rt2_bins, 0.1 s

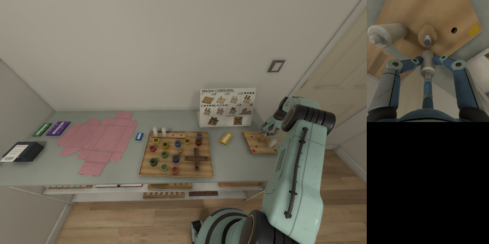R 497 -457 76, 0 0 -100, 99 15 0, 21, tips 0 -19 145, 16 10 145, -16 9 146. Base. Head -8 48. Camera 47 199 766, 67 -9 -74, -13 -99 0

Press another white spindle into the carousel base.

0 128 128 126 128 128 128 243 128 128 128 128 128 128 128 128 128 128 128 128 128 128
